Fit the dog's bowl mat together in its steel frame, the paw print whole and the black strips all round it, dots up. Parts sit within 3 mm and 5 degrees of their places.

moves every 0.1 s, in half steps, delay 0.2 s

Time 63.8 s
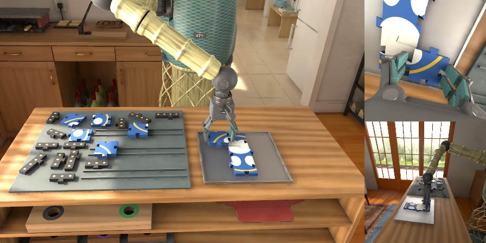C532 R539671497501600499400501496085e440554532

R500506500
R500506500
R500504500
R500502500
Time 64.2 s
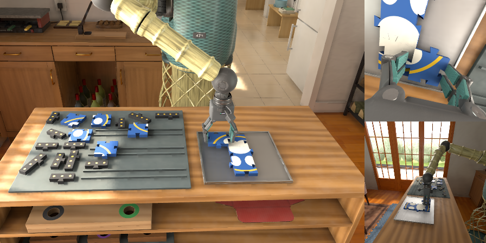C532 R539672497501600499400501496085e440555532

R500504500
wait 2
R500502500
R500500500499500502510
R500500500499500502507
hold
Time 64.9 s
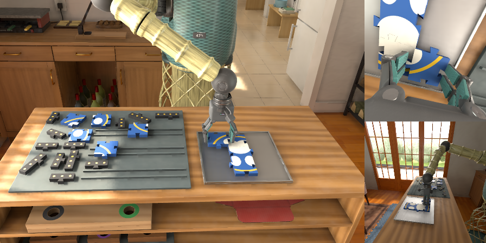C532 R539672497501600499400501496085e440555532

R502500501500500500500
R502496501
R500486500e490500502
R500476500
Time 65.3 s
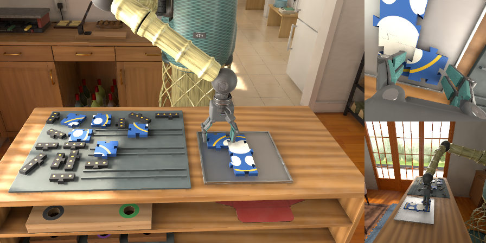C532 R539672497501600499400501496092e440554532

R510478501
R520486501
R516494500
hold
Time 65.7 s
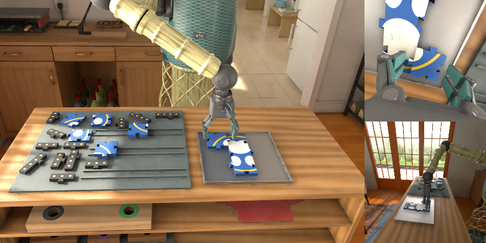C532 R540668497501600499400501496092e441553532

hold
R499500502500500500460
R502500501500500500460
R502500501500500500460
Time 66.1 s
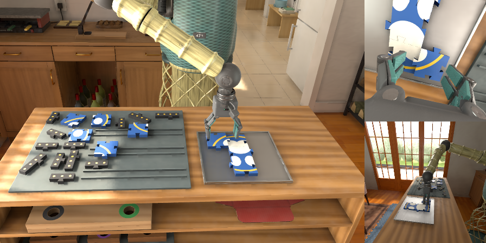C532 R541668497501600499400501496092e441553532

R500500500500500500460
R500500500500500500478
hold
hold
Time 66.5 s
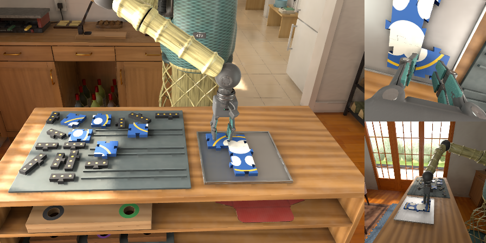C532 R542668497501600499400501496029e441553532

R504502501
R507506501
R506510500
R503514500
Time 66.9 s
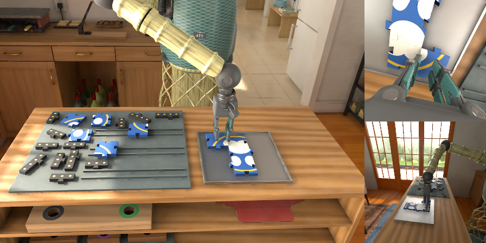C532 R542668497501600499400501496028e442553532

R500516500
R500518500
R498520499
R498518499
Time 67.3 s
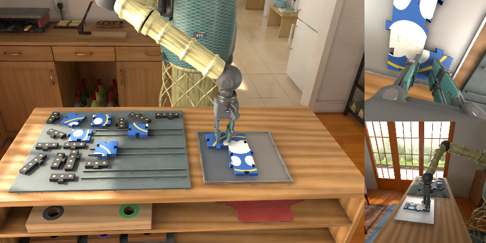C532 R543670497502600499400502496029e443554531

R500510500
hold
hold
R500506500
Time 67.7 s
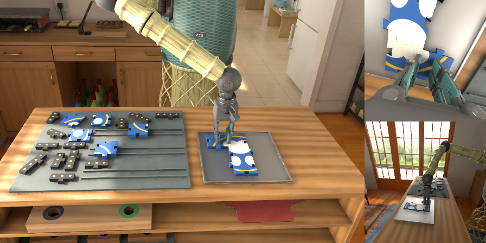C532 R543672497501600499400501496028e443555531

R500500500500500500540e496508499
R500490500500500500540
R500480500500500500540
R497468500500502500540
R492462504500506500525
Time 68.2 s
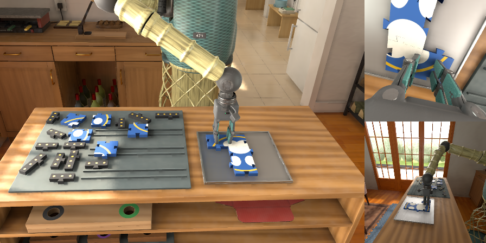C532 R543670497501600499400501496060e443554531

R475464505500514500500
R454470511500524500500e455476519
R429478516500530500500e434480525
R411486519502532501500
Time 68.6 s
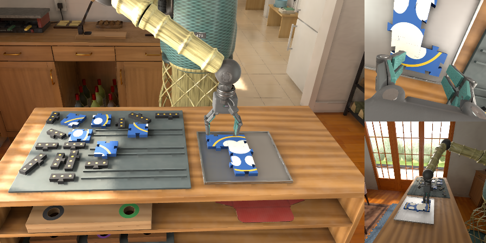C532 R539663498501600499400501504094e436548534

R402494519502532501500
R401498521500532500500e415482541
R400500522500534500500e414490542
R397500523502534501500e416490547
